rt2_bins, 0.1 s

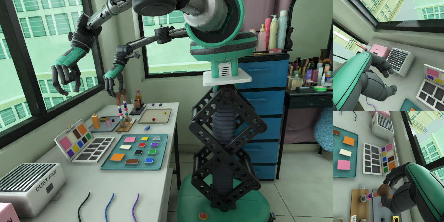R 484 80 193, 0 -2 -100, 44 90 -1, 24, tips 14 27 124, 24 68 126, 6 66 124, -10 40 61, -21 39 55. L 500 378 286, 0 0 -100, -50 -87 0, 24, tips 15 -27 125, 24 -67 126, 6 -67 125, -10 -40 66, -21 -39 60. Base. Camera 59 938 414, 20 -92 -34, -98 -18 -8

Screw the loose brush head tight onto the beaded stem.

0 128 128 128 127 128 93 229 128 128 128 128 128 128 128 128 128 128 128 128 128 128 128 128 128 128 128 128 128 189 128 128 128 128 128 128 128 128 128 128 128 128 128 128 128 128 128 128
